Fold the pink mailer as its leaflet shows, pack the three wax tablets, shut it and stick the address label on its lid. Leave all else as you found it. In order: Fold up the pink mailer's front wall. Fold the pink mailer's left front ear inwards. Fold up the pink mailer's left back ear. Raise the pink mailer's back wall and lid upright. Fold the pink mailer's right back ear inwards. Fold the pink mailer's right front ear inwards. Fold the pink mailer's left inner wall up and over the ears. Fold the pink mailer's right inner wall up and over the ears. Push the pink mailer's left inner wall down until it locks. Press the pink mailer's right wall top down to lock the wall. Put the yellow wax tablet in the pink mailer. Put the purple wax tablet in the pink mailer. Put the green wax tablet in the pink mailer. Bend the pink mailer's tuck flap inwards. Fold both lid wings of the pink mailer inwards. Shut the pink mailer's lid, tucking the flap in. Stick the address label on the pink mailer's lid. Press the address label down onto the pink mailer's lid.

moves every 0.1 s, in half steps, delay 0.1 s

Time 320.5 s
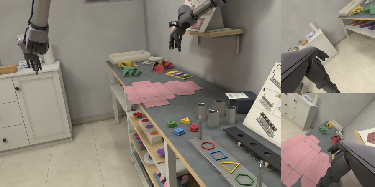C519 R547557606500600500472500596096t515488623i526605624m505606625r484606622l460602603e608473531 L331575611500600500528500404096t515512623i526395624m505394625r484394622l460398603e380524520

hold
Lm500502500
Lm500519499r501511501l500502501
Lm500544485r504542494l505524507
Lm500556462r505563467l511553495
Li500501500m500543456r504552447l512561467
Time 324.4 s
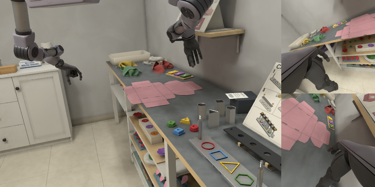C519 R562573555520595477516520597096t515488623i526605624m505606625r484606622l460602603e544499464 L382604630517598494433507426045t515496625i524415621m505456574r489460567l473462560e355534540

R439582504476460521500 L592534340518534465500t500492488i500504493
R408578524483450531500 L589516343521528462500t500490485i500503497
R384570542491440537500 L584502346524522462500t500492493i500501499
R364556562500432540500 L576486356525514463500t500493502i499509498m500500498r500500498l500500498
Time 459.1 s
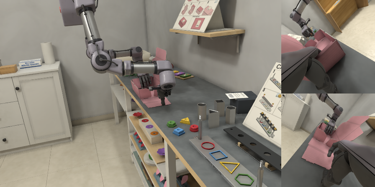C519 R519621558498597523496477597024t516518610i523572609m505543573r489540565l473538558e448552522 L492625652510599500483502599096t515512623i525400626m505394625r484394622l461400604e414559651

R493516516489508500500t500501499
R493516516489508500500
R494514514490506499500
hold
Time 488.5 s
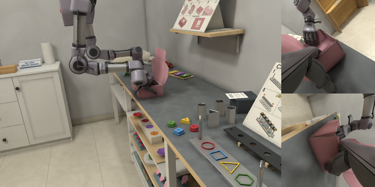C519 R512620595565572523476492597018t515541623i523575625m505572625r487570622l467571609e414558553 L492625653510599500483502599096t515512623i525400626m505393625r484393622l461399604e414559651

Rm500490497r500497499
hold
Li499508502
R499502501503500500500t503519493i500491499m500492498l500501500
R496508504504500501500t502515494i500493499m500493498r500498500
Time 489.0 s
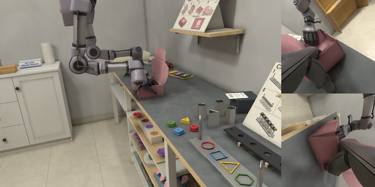C519 R512620595565572523476492597017t516541623i523574625m505572625r487569621l467570609e413558553 L492625653510599500483502599096t515512623i525400626m505393625r484393622l461399604e414559651

R497510506t502513495i500495499m500494498r500499500
R496514507t503512495i500496499 Li499506501
R496516507t503511496i500497500m500495499r500501500
R496520507i501498500m500496499 Li500505501
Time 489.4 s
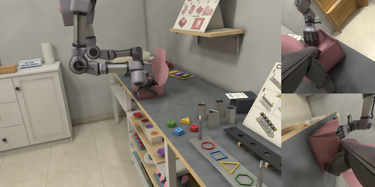C519 R512621596565572524476490597019t515539623i523574624m505571624r487569621l467571609e414558553 L492625652510599500483502599096t515512623i525401626m505394625r484393622l461399604e414559651

R494520506t503511497i501499500m500497500
R496518504i501498500
Rt502514495i500497500m500498500r500499500
Li500505501
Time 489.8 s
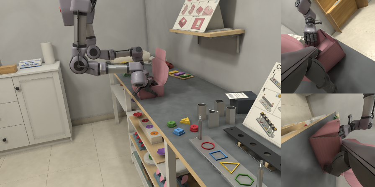C519 R512622596565572524476490597021t514536624i523575625m505571625r487569621l467571609e414558553 L492625653510599500483502599096t515512623i525400626m505394625r484394622l461399604e414559652

hold
hold
R496506501t503513496
R496500499
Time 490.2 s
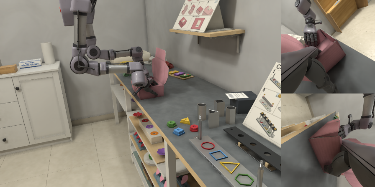C519 R512622596564573524476490597021t513537624i523575625m505572625r487569621l467571609e414558553 L492625653510599500483502599096t515512623i525400626m505394625r484393622l461399604e414559652

R496496499
R497492497
R499492499501500499500
Rt501511496i500498499r500501500
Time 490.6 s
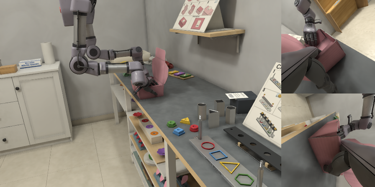C519 R512621596565572524476490597021t515537624i523575625m505572625r487569621l467571609e414558553 L492625653510599500483502599096t515512623i525399626m505393625r484394622l461399604e414559651

Rt500508497i500499499m500497499 Li499507501
Ri500499500
Rt500510496i500497500r500499500 Li499508502
Rt501517493i500493499m500494498 Li499510503
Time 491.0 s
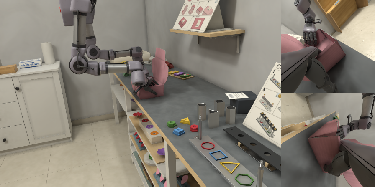C519 R512621596565572524476490597022t515537624i523576625m505573625r487570621l467571609e414558553 L492625653510599500483502599096t515512623i525399625m505394625r484394622l461399604e414559651

R499498499t501520492i499491499m500493498r500498500 Li499511503
R497498497507500501500t502521491i499491498 Li499509502
R497498497516500504500t503523490i499491498m500493498r500498500l500499500 Li499507501
R499498499521500504500t502519492i500494499m500494498r500499500 Li499506501
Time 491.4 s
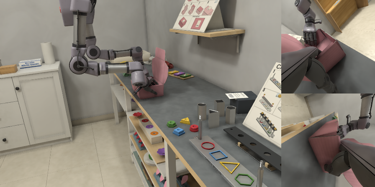C519 R512621595564572526477486596017t514539623i523572625m505571625r487569621l467571609e414558552 L492625653511599500483502599096t515512623i525401626m505394625r484393622l461399604e413559651

R499496499524498504500t503522490i500494499m500494498 Li499505501
R499496499524498504500t503525488i500493499m500493498
R499498499525498506500t503523490i500496499m500494498r500497499l500501500
R500498500527500504500t504525488i500495499r500496499l500499500
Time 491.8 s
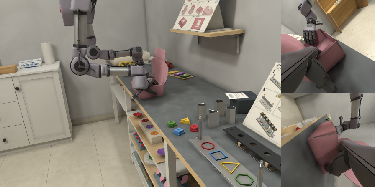C519 R512621596561570538478469592015t512539623i523569624m505570625r487571622l467572609e418558543 L492625653511599500483502599096t515512623i525400626m505394625r484394622l461399604e414559651

R499496499525500503500t505527487i500495499m500493498r500494498
R499496499525500503500
R500496500527500504500t506527487i500497499l501496500
R500496500525500506500m500494498l501496500
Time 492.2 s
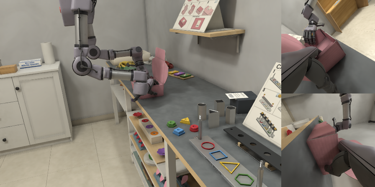C519 R511620596559565548479456587016t512538623i522568624m505570625r487573622l466575609e421558539 L492625653511599500483502599096t515512623i525400626m505393625r484394622l461399604e414559652

R499494499524498504500i500498500
R499494499523498503500t507530486i500499500l501496500
R499494499520500503500
R499494499514500503500m500495498
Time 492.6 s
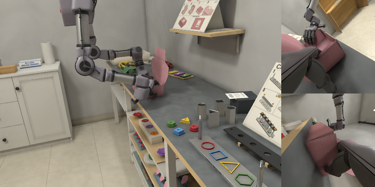C519 R512620596557560556481444581018t511536624i522569624m505570625r487574622l466574609e426558536 L492625653511599500483502599096t515512623i525400626m505393625r484393622l461399604e414559651

Rt508531486r501491497 Li499505501
Rl501498500
hold
R499496499504496499500t507524490i500498500m500496498r500494498
R497498503494496497500t502509497i500499500m500499499r500498500l500499500
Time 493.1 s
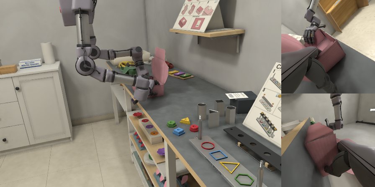C519 R511620596557560556482442580019t511536624i522569624m505570625r487575622l466573609e426558535 L492625653511599500483502599096t515512623i525399626m505393625r484394622l461399604e413559651

R494498506482496496500t499500500i500501500m500501500r500501500l500501500 Li499506501
R490498507473494501500t499500500
R486500506467492510500t499500500i500502500m500501500r500502500l499503500 Li499506501
R486500503465490518500t501501499i500501500m500501500r500502500 Li499508502
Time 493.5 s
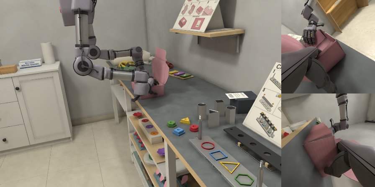C519 R511619597556568548479455587025t510531625i523571624m505572625r487576622l466573609e423558538 L492625653511599500483502599096t515512623i525400626m505394625r484394622l461399604e414559652

R484502501465490521500t501501499i500502500m500503500r500504500l499504500 Li499509503
R486504500465490524500t504495499i501507500m500506500r499506500l499506500 Li499510502
R483506500466492525500t506491499i501509501m500504500r500503500l499504500 Li499508502
R483508497467494527500t507489499i501509501m500501500r500500499l500501500 Li499507501
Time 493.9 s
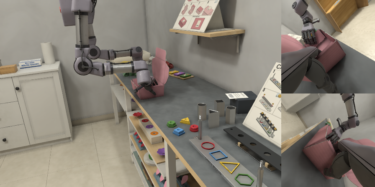C519 R508620597541585533477475594034t511528624i523577624m505576625r486581622l465579609e421559547 L493625653510599500483502599096t515512623i525401626m505394625r484393622l461399604e414559651

R484508499469494528500t503493500i501506501r500497499l500498500 Li499506501
R487512499469494531500t501498500i500501500m500498500r500497500
R486516500473496530500t499501501i500497500m500497500r500497500l501497500
R490512499483498520500i500495500r500497500
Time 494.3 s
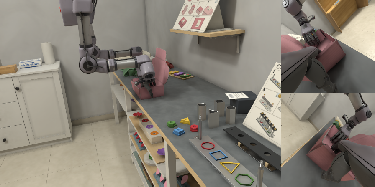C519 R504622596521597514476491597046t516519624i524583625m505577625r486578622l465578609e424559559 L492625653511599500483502599096t515512623i525400626m505394625r484394622l461399604e414559651

Ri500495500r500497500l501497500
Ri500496500m500498500r500497500 Li499508502
Ri500497500r500497500
Ri500497500l500499500
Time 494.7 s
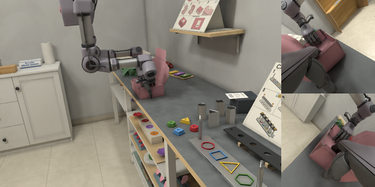C519 R503624596516598509476494597041t515520625i523577625m505576626r487574622l466575609e427559563 L492625653511599500483502599096t515512623i525400626m505394625r484394622l461399604e414559651

R499500499i500497500r500499500
R499502499m500498499
hold
hold
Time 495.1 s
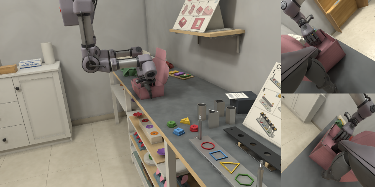C519 R503624596516598510476494597039t515520625i523575625m505574625r487573622l466574609e427559563 L492625653511599500483502599096t515512623i525400626m505394625r484394622l461399604e414559651

hold
R499500496t500504500i500499500m500500501r500497500l501497500 Li499507501
R499502493t500505500i500499500r500495500l501495500
R500502492t500506500i500499500 Lm500499500
Rt500505500i500501500r500501500l501495500 Li499508502
R500500494t500505500i500501500r500501500l501495500
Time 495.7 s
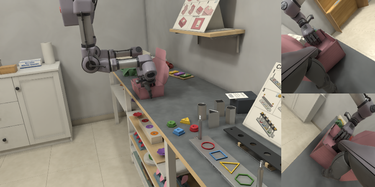C519 R503624595516598510476494597035t515525625i523575625m505575626r487571622l467570609e427559562 L492625653511599500483502599096t515512623i525400626m505394625r484394622l461399604e414559651

R500500494t500505500m500500499l501495500
Rt500505500l500499500
Rt500504500l500500499
Rt500505500 Lm500501500
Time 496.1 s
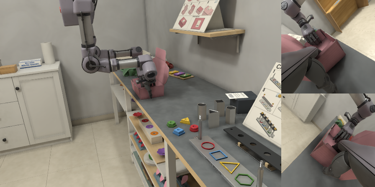C519 R503624594516598510476494597030t515531625i523576625m505575625r487573622l468567610e427560561 L492625653511599500483502598096t515512623i525400626m505393625r484394622l461399604e414559651

Rt500505500
Rt500505500l500501500
Rt500501499i500499500l500502501
Rt501511495i499493499m500497499r500497499
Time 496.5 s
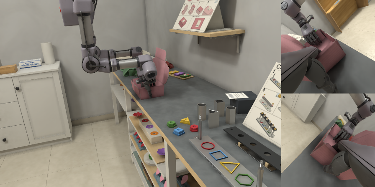C519 R503624594516598509476495597025t515535625i523576625m505575625r487573622l467569609e427560561 L492625653511599500483502599096t515512623i525400626m505394625r484394622l461399604e414559651

R499500499t503523490i499487497m500493498r500495499
Rt504530486i499483496m500491498r500494499l500499500
R499498501500500500500r500495499 Li499507501
Rm500494499r500495499l500498499
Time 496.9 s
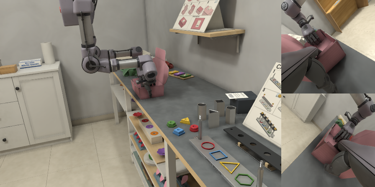C519 R504624593516598509476495597013t515542622i522569624m505570624r487569621l467570610e427560561 L492625652511599500483502599096t515512623i525401626m505394625r484394622l461399604e414559651

Rr500495499l500498500 Li499505501
Ri499489497l500498500 Li499507502
Rt504525488
Rr500495499 Li499506501
